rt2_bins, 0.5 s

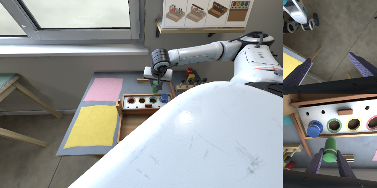R 382 -405 135, 25 -35 -90, 81 59 0, 42. L 341 371 262, 0 0 -100, 0 100 0, 128. Base. Head -42 50. Camera 127 -51 552, 48 -43 -77, -67 -74 0

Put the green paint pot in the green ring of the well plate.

0 107 161 123 128 128 135 183 128 128 128 128 128 128 0 128 128 128 128 128
